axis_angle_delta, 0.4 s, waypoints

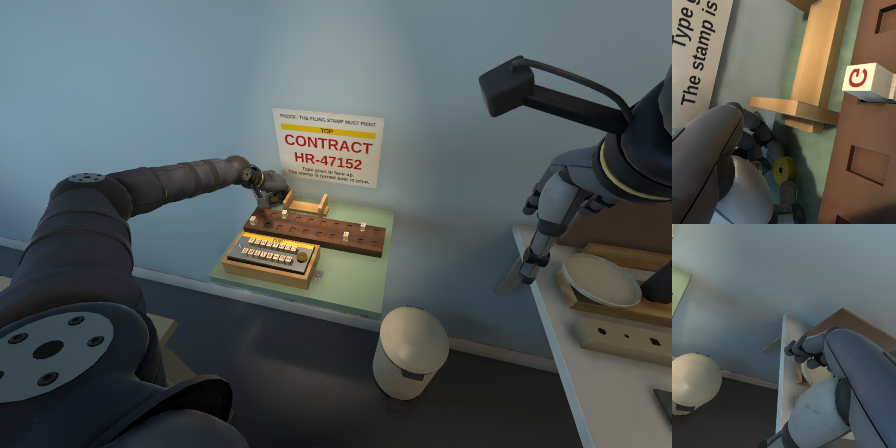R 424 -38 1128, 0 0 -100, 100 0 0, 96, tips 15 -12 123, 21 106 124, 4 106 125, -13 107 122, -28 104 102. L 610 577 799, 14 34 -93, -93 36 -1, 12, tips 17 -26 107, 17 -64 108, 7 -43 74, -10 -40 66, -21 -39 59. Camera 121 43 1353, 62 38 -69, 52 -85 0

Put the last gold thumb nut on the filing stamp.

right position: 0.0 0.0 0.0
left position: 0.0 0.0 -0.1; rotation: 0.21 0.98 0.03 0.1; gripper: 0.7; thumb: 0.1 -0.4 -0.2; index: 0.1 0.5 -0.2; middle: 0.0 0.0 -0.2; ring: 0.0 0.0 -0.2; little: 0.0 0.0 -0.2
